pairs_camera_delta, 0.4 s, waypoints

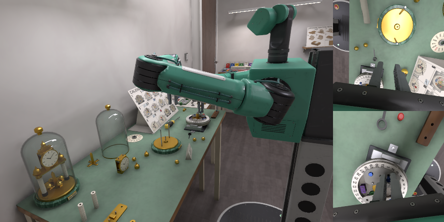R 225 -2 1281, 7 94 34, 99 -10 6, 10. L 35 -47 1030, 8 94 34, -91 -8 42, 24. Base. Camera 1383, -7 -94 -34

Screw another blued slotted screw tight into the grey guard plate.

R: position x=+0 y=+3 z=+0 rotation rx=+0.0 ry=-0.1 rz=+0.1 grip=-9 | L: position x=+0 y=+0 z=+0 rotation rx=-0.1 ry=+0.0 rz=+0.0 | base forward=+0 left=+0 turn_left=+0.0
